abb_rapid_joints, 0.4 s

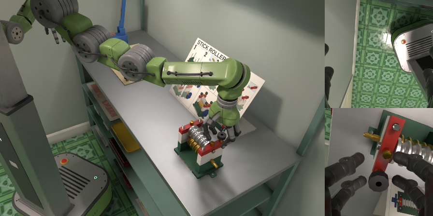R joints 87 52 16 36 132 132 -33, 119 -805 159, 0 0 -100, 20 98 0, 36, tips 18 -26 147, 18 26 147, -18 26 146, -18 -26 147. L joints 10 -37 92 63 75 -164 132, 418 256 162, 0 0 -100, -38 -92 0, 126, tips 18 74 147, 18 -74 147, -18 -74 147, -18 74 147. Torso joints 716. Base. Camera -535 -936 809, 68 36 -63, 48 -88 2
T_ROB_R: MoveAbsJ [86.5,52.3,16.0,36.3,132.0,132.0,-33.4], vmax, fine, tool0;
T_ROB_R: g_MoveTo 36.4;
T_ROB_R: Set_thumb [18.3,-26.1,146.8];
T_ROB_R: Set_index [18.4,26.3,146.8];
T_ROB_R: Set_middle [-18.4,26.4,146.5];
T_ROB_R: Set_ring [-18.4,-26.1,146.5];
T_ROB_L: MoveAbsJ [10.2,-37.2,92.1,63.1,74.6,-164.3,131.9], vmax, fine, tool0;
T_ROB_L: g_MoveTo 126.1;
T_ROB_L: Set_thumb [18.4,74.0,146.6];
T_ROB_L: Set_index [18.4,-74.1,146.5];
T_ROB_L: Set_middle [-18.4,-74.1,146.5];
T_ROB_L: Set_ring [-18.4,74.1,146.5];
Set_torso [715.9];
Set_base [0.0,0.0,0.0];

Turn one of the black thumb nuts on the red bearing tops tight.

T_ROB_R: MoveAbsJ [86.0,58.9,14.7,25.1,137.8,122.0,-81.6], vmax, fine, tool0;
T_ROB_R: g_MoveTo 36.1;
T_ROB_R: Set_index [18.4,26.0,146.7];
T_ROB_R: Set_middle [-18.4,26.8,146.5];
T_ROB_R: Set_ring [-18.4,-26.4,146.6];
Set_base [-0.2,-0.1,0.0];
